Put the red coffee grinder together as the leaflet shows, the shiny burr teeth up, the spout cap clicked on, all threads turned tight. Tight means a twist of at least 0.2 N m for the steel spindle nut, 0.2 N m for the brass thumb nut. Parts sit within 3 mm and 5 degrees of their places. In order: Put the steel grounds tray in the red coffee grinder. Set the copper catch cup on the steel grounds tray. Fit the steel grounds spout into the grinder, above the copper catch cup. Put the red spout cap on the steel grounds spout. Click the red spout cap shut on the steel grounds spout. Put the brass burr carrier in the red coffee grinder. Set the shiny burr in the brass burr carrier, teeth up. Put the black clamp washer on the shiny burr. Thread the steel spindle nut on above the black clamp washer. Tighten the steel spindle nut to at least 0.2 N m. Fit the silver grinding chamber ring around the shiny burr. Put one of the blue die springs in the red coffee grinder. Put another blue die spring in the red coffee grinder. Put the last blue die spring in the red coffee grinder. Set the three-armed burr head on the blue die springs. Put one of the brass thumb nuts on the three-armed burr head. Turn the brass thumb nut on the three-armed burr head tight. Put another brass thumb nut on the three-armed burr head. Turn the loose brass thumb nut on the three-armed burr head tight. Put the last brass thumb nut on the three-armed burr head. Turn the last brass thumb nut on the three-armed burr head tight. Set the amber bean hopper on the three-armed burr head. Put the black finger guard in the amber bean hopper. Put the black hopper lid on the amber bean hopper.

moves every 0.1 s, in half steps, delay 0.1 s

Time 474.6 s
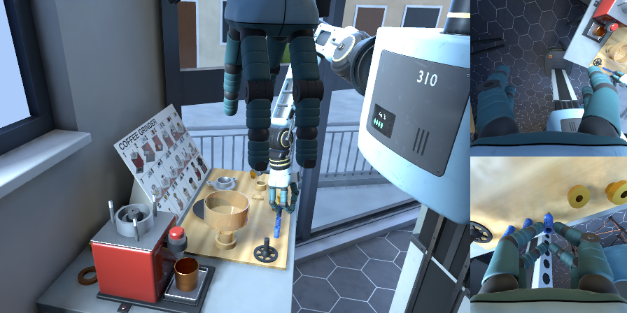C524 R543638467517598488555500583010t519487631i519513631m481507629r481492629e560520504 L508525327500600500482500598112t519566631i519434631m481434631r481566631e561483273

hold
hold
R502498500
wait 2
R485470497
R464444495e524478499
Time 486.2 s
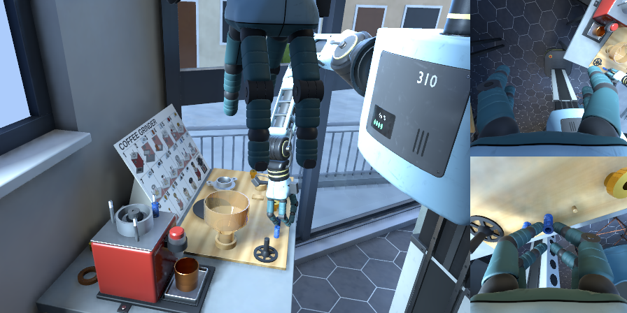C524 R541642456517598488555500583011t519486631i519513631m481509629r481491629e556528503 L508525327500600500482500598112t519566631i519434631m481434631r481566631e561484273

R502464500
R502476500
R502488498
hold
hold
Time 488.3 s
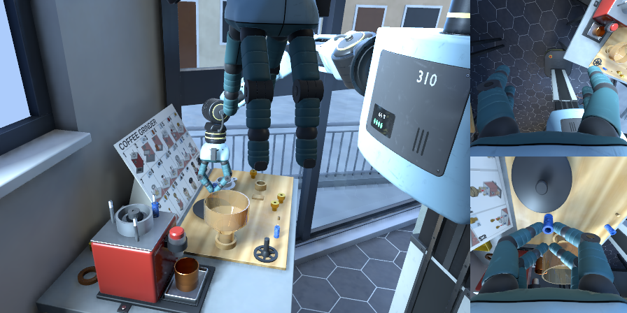C524 R487621465498598480600500490011t519486631i519513631m481508629r481492629e550529502 L508525327500600500482500598112t519566631i519434631m481434631r481566631e561483273

R405442423500570502500
R410442418502570502500e426520466
R416442413502570502500
R417442410502570502500
R420442406500572502500
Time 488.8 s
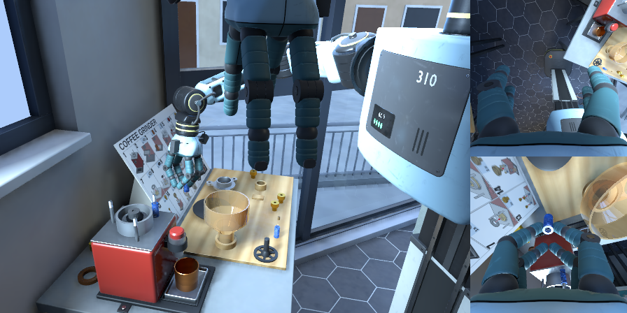C524 R466609449489598485582500443011t519486631i519513631m481508629r481492629e536534496 L508525327500600500482500598112t519566631i519434631m481434631r481566631e561484273

R420442406500572502500
R420442406500572502500
R420442406500570502500
R422442403500570500500
R422444403500568502500
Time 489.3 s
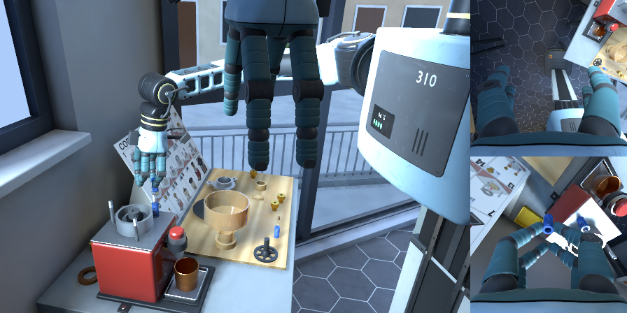C524 R449597429483598493542501409011t519486631i519513631m481508629r481492629e518537481 L508525327500600500482500598112t519566631i519434631m481434631r481566631e561484273

R425450407500554502500
R430458416500536502500
R449480437500520502500
R468502461
R487512484
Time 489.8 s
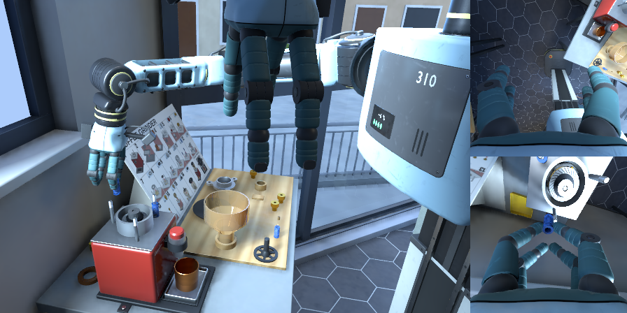C524 R433588410482598500508501400011t519486631i519513631m481508629r481492629e504535458 L508525327500600500482500598112t519566631i519434631m481434631r481566631e561483273

R497510496
hold
hold
hold
hold
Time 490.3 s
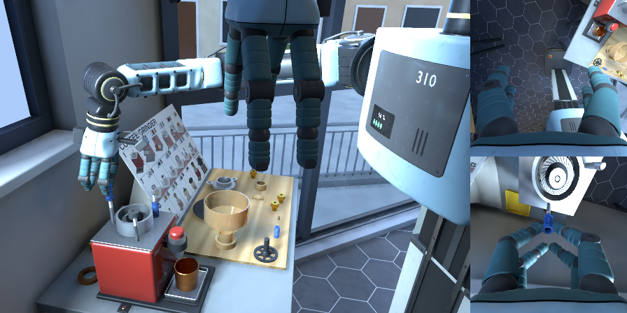C524 R431589408481598500506501400011t519486631i519513631m481508629r481492629e503535455 L508525327500600500482500598112t519566631i519434631m481434631r481566631e561484273

hold
hold
R504498501
hold
hold
hold
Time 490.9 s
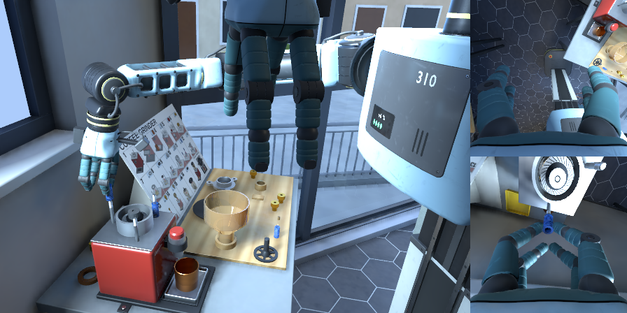C524 R432589408481598500507501400011t519486631i519513631m481508629r481492629e503536455 L508525327500600500482500598112t519566631i519434631m481434631r481566631e561484273

R502504502
R502508502
R502514502
R502514500
R502510500
hold
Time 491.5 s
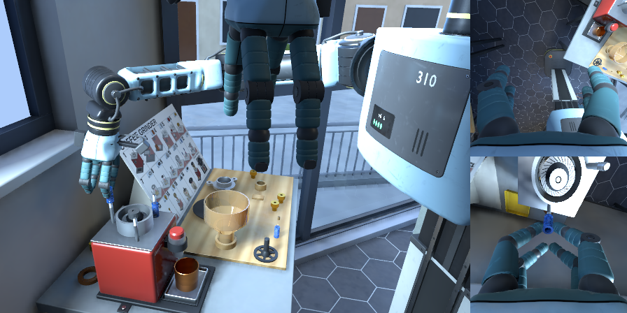C524 R432591409481598500507501400011t519486631i519513631m481508629r481492629e503536455 L508525327500600500482500598112t519566631i519434631m481434631r481566631e561484273

hold
R504500501
hold
hold
R502518502t500510496i500484493m500490495r500510495
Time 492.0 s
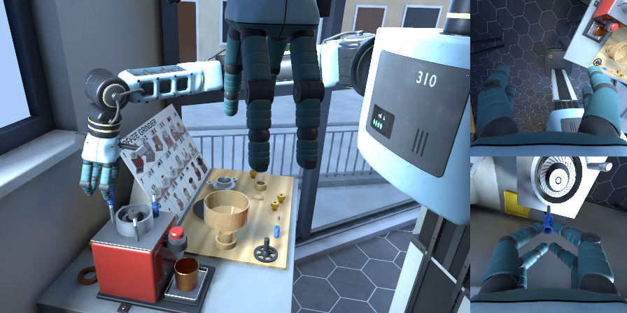C524 R432592408481598500507501400011t519486631i519513631m481508629r481492629e503537455 L508525327500600500482500598112t519566631i519434631m481434631r481566631e561484273

R502536500t500520491i500471483m500477486r500523486
R502552500t500527484i500461472m500468476r500532476
R502554500t500526485m500470478r500530478
R502546502
R504534501t500519490i500469481m500477485r500523485
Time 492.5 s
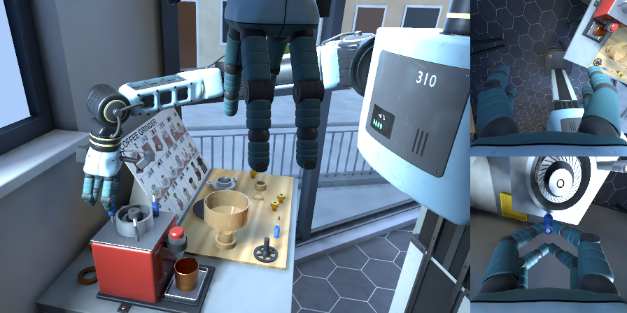C524 R431601408481598500507501400007t519488630i519512630m481505628r481495628e504540454 L508525327500600500482500598112t519566631i519434631m481434631r481566631e561484273

R504518499t500507497i500489495m500492496r500508496
R504508499t500499500i500501500m500501500r500499500
Rt500497500i500503500m500503500r500497500
Rt500496500i500504500m500504500r500496500
hold
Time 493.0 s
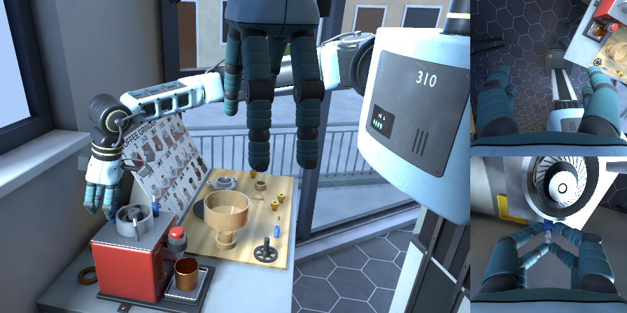C524 R432604408481598500507501400013t519485630i519515631m481508628r481492628e504542453 L508525327500600500482500598112t519566631i519434631m481434631r481566631e561484273

Rm500504500r500496500
Rt500499501i500502500m500506502r500494502
Rt500498501m500507502r500493502
Ri500502500m500506502r500494502
Rm500505501r500495501
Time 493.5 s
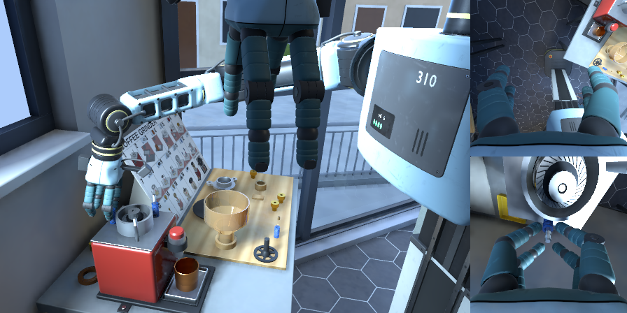C524 R432604408481598500507501400020t519482631i519518631m481515630r481485630e504542453 L508525327500600500482500598112t519566631i519434631m481434631r481566631e561484273

Rt500499500m500503501r500497501
Rm500502501
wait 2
R502472502
R505444503500498500500t500497500i500502500m500503500r500497500
R515428513500494500500
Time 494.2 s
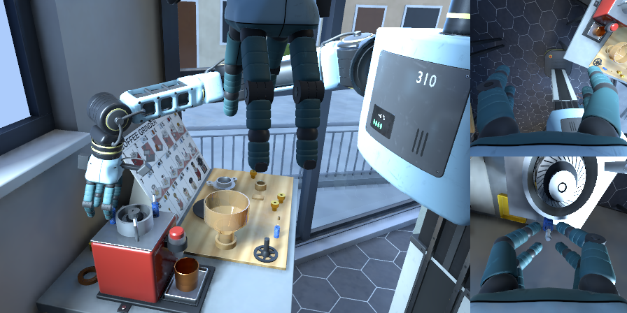C524 R431602408481598500507501400022t519481631i519519631m481519631r481481631e504541454 L508525327500600500482500598112t519566631i519434631m481434631r481566631e561484273

R530430529500484500500t500498500i500502500
R556454556500456500500
R577474583500426500500
R593496600500404500500
R600506607500392498500
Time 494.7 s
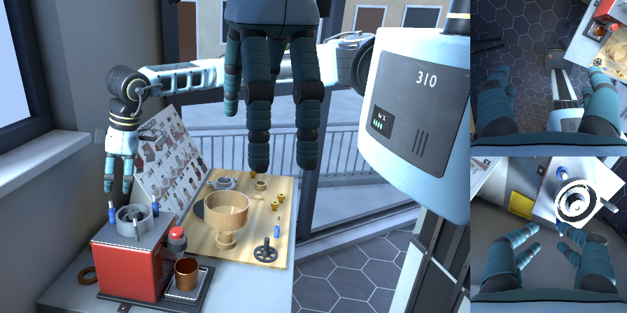C524 R440592418480598495534502406027t519478631i519521631m481522631r481479631e509537468 L508525326500600500482500598112t519566631i519434631m481434631r481566631e561484273

R600512607500388498500
R600514605500388498500
R600516603500388498500
R600518603500388498500
R602520602499388496500
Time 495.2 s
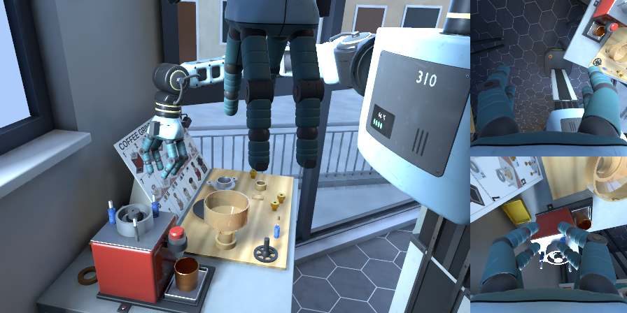C524 R459594438488598483588502452027t519478631i519521631m481522631r481478631e528535491 L508525327500600500482500598112t519566631i519434631m481434631r481566631e561484273

R601522600499388496500
R604524596499388496500
R608526591500388498500
R612530582500388498500
R618536573500388498500
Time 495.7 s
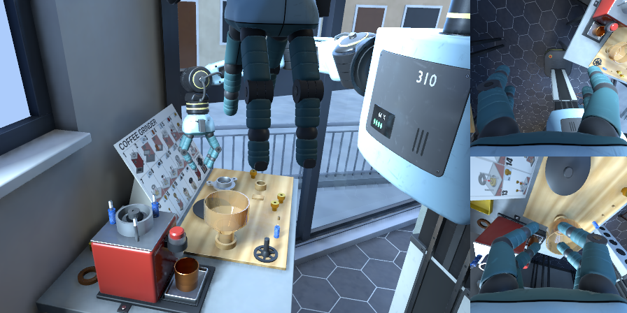C524 R482600461507598481593501538027t519478631i519521631m481522631r481478631e546529501 L508525327500600500482500598112t519566631i519434631m481434631r481566631e561484273

R623542555502390498500
R626548538502398498500e559474511
R627554514502428498500e556478507
R624560488
R616564457500486498500
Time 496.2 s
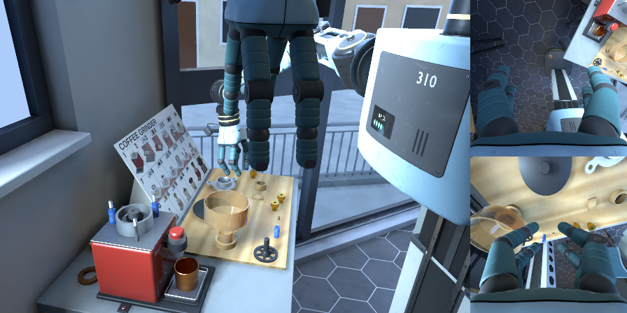C524 R508610471517598491547500588027t519478631i519521631m481522631r481478631e560523504 L508525327500600500482500598112t519566631i519434631m481434631r481566631e561484273

R605564434
R596564418
R591564413
R587566412
R580566419
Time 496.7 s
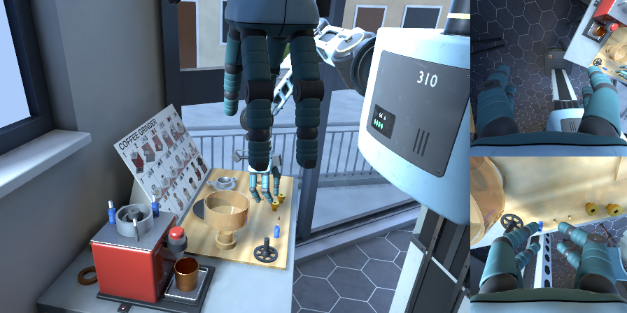C524 R529624457519598492543499590027t519478631i519521631m481522631r481478631e562522504 L508525327500600500482500598112t519566631i519434631m481434631r481566631e561484273

R561562437
R541552459
R522534479
hold
R504506497
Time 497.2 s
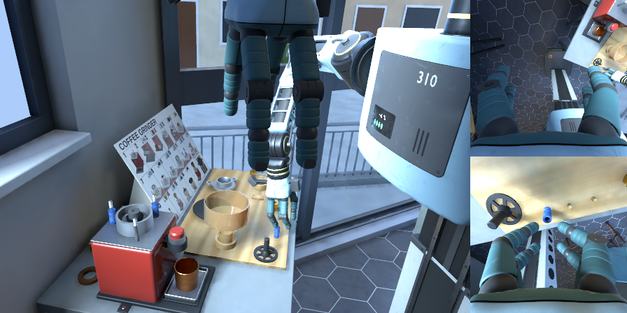C524 R539635447519598491544500590027t519478631i519521631m481522631r481478631e554530503 L508525327500600500482500598112t519566631i519434631m481434631r481566631e561484273

hold
hold
R502498500
R502506500
R500518498
R500530498
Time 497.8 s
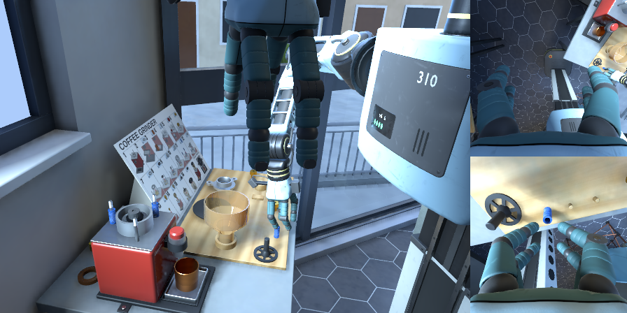C524 R539636447519598491544500590027t519478631i519521631m481522631r481478631e553531503 L508525327500600500482500598112t519566631i519434631m481434631r481566631e561484273

R499534496
R500528498
R502518498
R502506500
hold
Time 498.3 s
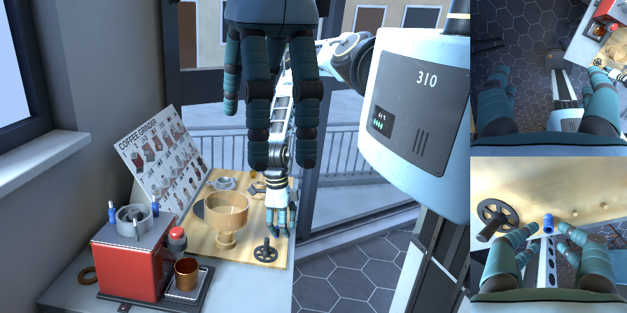C524 R539642446519598491544500590027t519478631i519521631m481522631r481478631e550535501 L508525327500600500482500598112t519566631i519434631m481434631r481566631e561484273

Rt500511500i500489500m500489500r500511500
Rt500503499i500496499m500495499r500504499
Rt500503500i500497500m500496500r500503500
Rt500504500i500496500m500495500r500504500
Rt500504501i500497501r500503501
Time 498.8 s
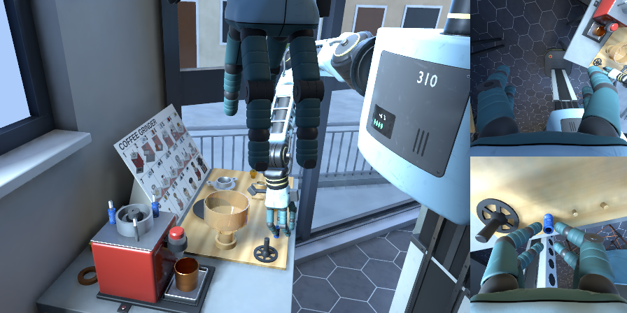C524 R539642446519598491544500590017t519483631i519516630m481516631r481484630e550535501 L508525327500600500482500598112t519566631i519434631m481434631r481566631e561484273

Rt500504500i500496500m500495500r500504500
Rt500501499i500498499m500499499r500501499
Rt500504498i500493497m500495498r500505498
R502492500
R502478500t500505499r500504499
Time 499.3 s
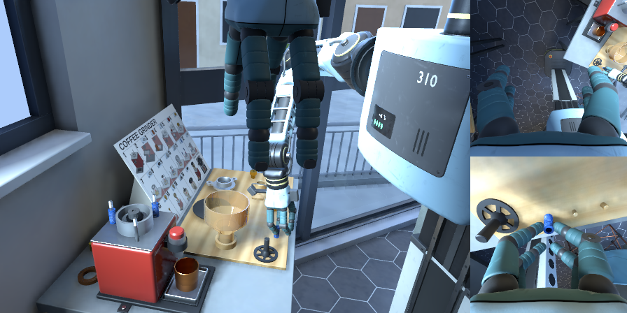C524 R539642446519598491544500590011t519487631i519514631m481510630r481489630e550535501 L508525327500600500482500598112t519566631i519434631m481434631r481566631e561484273

R502468498
R502464498
R502470500
hold
R502492500
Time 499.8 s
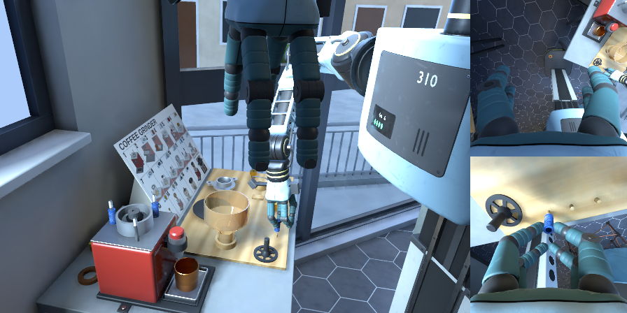C524 R539636446518598491544500590010t519487631i519514631m481507629r481492629e553532502 L508525327500600500482500598112t519566631i519434631m481434631r481566631e561484273

hold
hold
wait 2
R488480478
R471460455
R451446428
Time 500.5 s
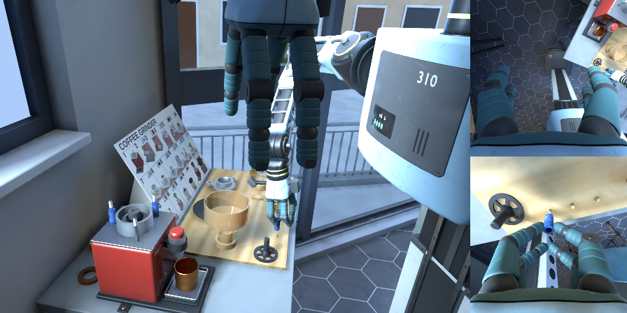C524 R538634445518598491544500590010t519487631i519514631m481507629r481492629e553531503 L508525327500600500482500598112t519566631i519434631m481434631r481566631e561484273

R440444412
R434444403e422538468
R431446399
R429446400
R429446400
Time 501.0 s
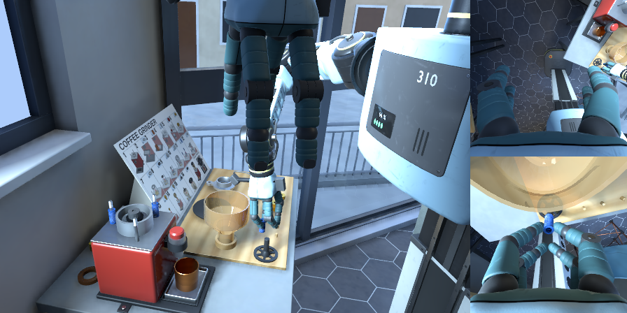C524 R524623426519598491544500590010t519487631i519514631m481507629r481492629e541538497 L508525327500600500482500598112t519566631i519434631m481434631r481566631e561483273

R426446403
R423444407498504500500
R418442414498516500500
R413438421498532500500
R409434430498544502500
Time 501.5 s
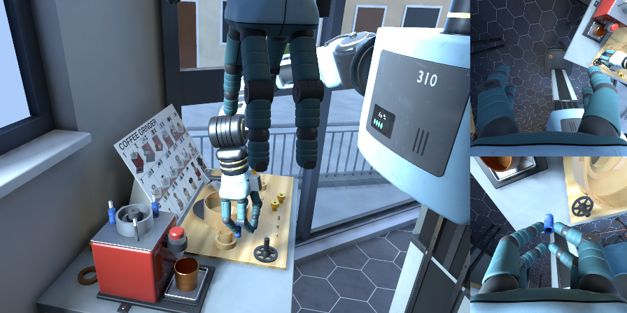C524 R508611406519598490548500588010t519487631i519514631m481507629r481492629e523543484 L508525327500600500482500598112t519566631i519434631m481434631r481566631e561483273

R404432439498550502500
R401430450499552504500
R398428459498550502500
R394426470498544502500
R392426478498534502500
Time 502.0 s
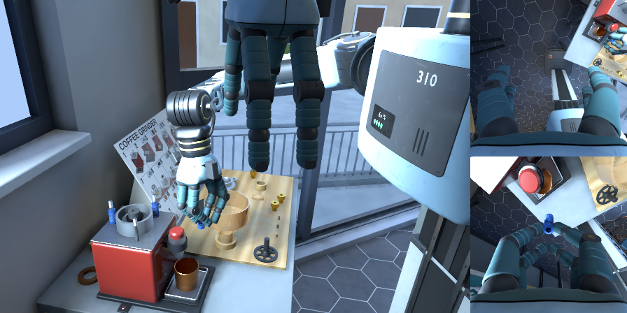C524 R487597394513598484576500565010t519487631i519514631m481507629r481492629e513542473 L508525327500600500482500598112t519566631i519434631m481434631r481566631e561483273

R389430485e463466448
R388436489
R390458491
R401486493
R432516495
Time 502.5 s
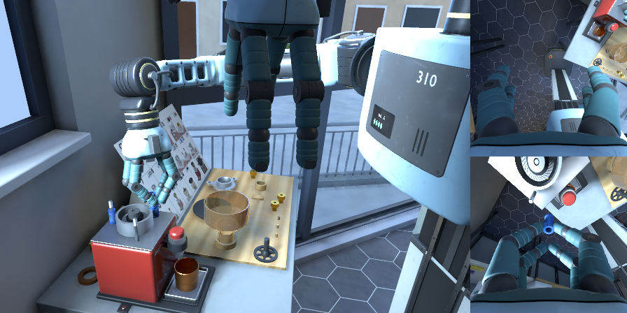C524 R463584390512598482583500556010t519487631i519514631m481507629r481492629e505536461 L508525327500600500482500598112t519566631i519434631m481434631r481566631e561483273

R463534499501500504500
R486532503
R498520502
hold
hold
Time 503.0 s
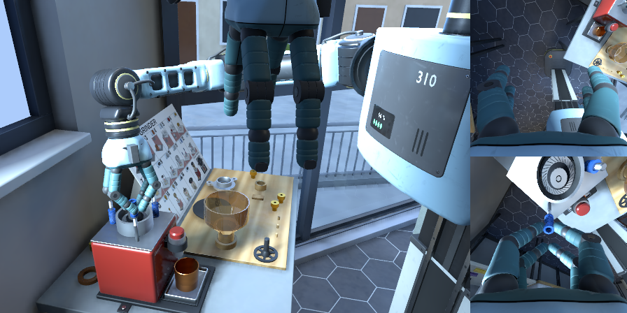C524 R456589390511598482583501556010t519487631i519514631m481507629r481492629e503536455 L508525327500600500482500598112t519566631i519434631m481434631r481566631e561483273

hold
R502506502
R502512502
R502516502
R502518502
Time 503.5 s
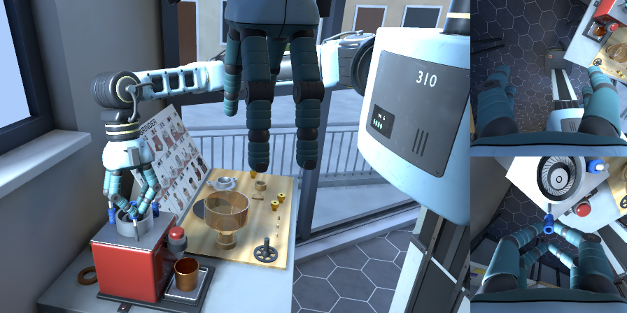C524 R456590390510598482583501556010t519487631i519514631m481507629r481492629e503537455 L508525327500600500482500598112t519566631i519434631m481434631r481566631e561484273

hold
hold
hold
hold
R502518502t500506497i500492497m500496498r500503498
R502538502t500512494i500483493m500488494r500512494
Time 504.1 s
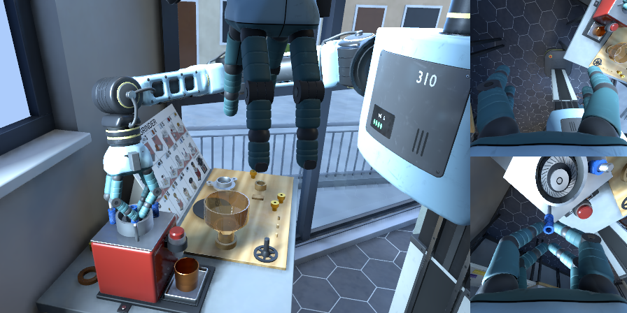C524 R456592390510598482583501556010t519487631i519514631m481507629r481492629e504538455 L508525327500600500482500598112t519566631i519434631m481434631r481566631e561484273

R502552500500502500500t500518491i500474487m500480488r500520489
R502554500t500520489i500469482m500477485r500523485
R502546500t500521489i500467480m500476483r500524484
R502536502t500516492i500474486m500481488r500519488
Rt500505498i500491497m500493497r500507497
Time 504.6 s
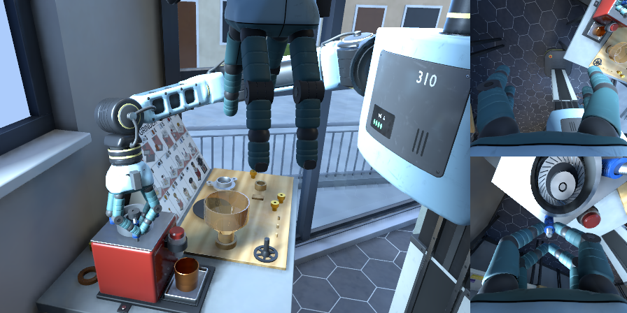C524 R456603390510598482583501555008t519489630i519513631m481504628r481494628e504542454 L508525327500600500482500598112t519566631i519434631m481434631r481566631e561484273

R502508502t500499500i500501500m500501500r500499500
Rt500497500i500503500m500503500r500497500
Rt500495500i500505500m500505500r500495500
hold
Ri500502500m500506501r500495501
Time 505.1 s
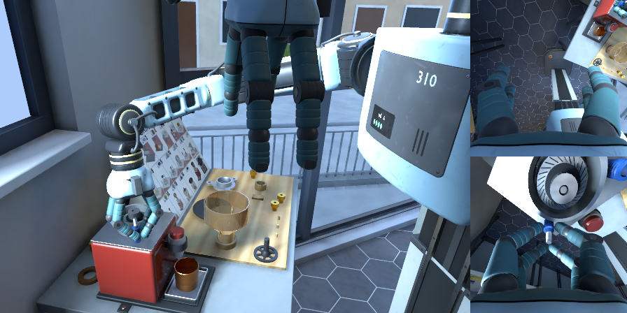C524 R456604390510598482583501555017t519485630i519517631m481509628r481490628e504543454 L508525327500600500482500598112t519566631i519434631m481434631r481566631e561484273

Rt500498501m500507502r500494502
Rm500507502r500494502
Rt500498501r500495502
Rm500504501
Rr500498501
hold
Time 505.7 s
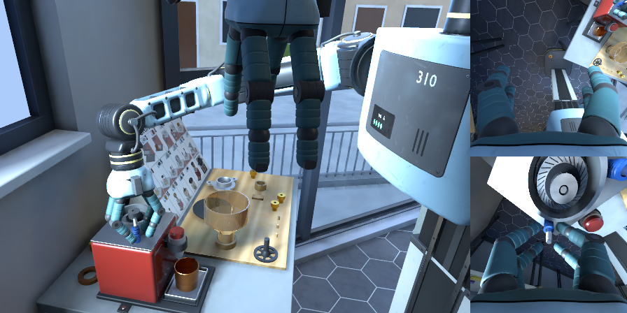C524 R456604390510598482583501555021t519481631i519519631m481518631r481482631e504543454 L508525327500600500482500598112t519566631i519434631m481434631r481566631e561484273

Rr500499500
Rr500499500
R502484500
R502458500
R504436509t500488500i500512500m500512500r500488500
R508428529t500482500i500518500m500518500r500482500
R514444560
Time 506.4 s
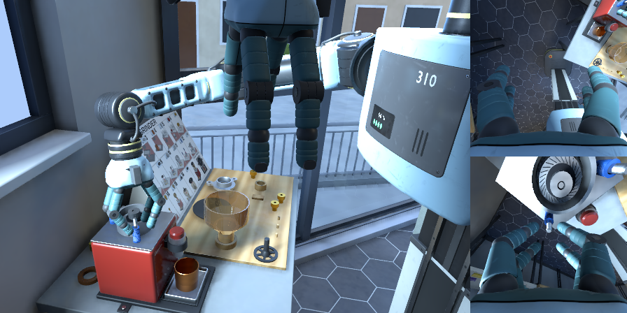C524 R456598391510598482583502555033t519475631i519524631m481524631r481476631e504541455 L508525327500600500482500598112t519566631i519434631m481434631r481566631e561483273

R521466598
R527488625m500504500
R531502639500498500500
R536508642502496500500
R540510641504492499500
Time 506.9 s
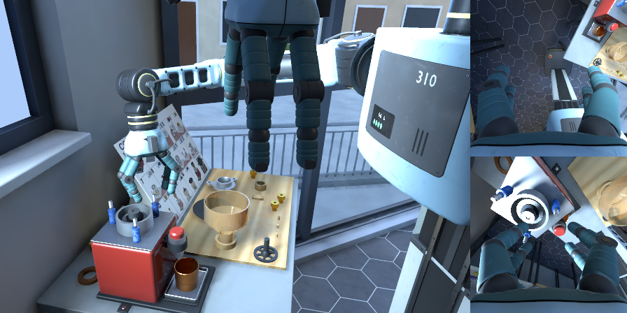C524 R460592412509598482583503556057t519463631i519536631m481536631r481464631e511538471 L508525327500600500482500598112t519566631i519434631m481434631r481566631e561484273

R544508640506488501500
R545506638507486503500
R547506637507484503500
R549506637507484503500
R551506637507484503500
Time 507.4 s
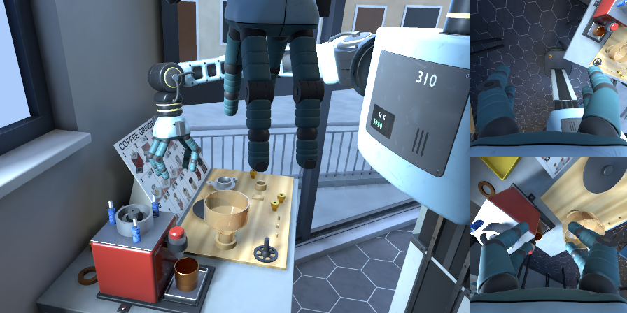C524 R468594442508599486578503563057t519463631i519536631m481536631r481464631e526535489 L508525327500600500482500598112t519566631i519434631m481434631r481566631e561484273

R553504636507486503500
R555502634509486502500
R557502634509486502500
R556506632507484505500
R555510632507486505500
